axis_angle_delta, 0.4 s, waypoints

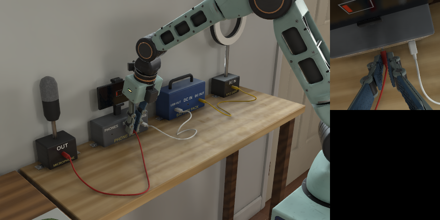R 593 161 53, 33 1 -94, 2 -100 0, 11. Base. Camera -254 838 575, 66 -64 -40, -70 -72 -1

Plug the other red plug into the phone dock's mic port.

position: 1.1 0.1 0.0; rotation: 0.30 -0.93 0.22 0.3; gripper: 0.5
base: 0.0 0.0 0.0
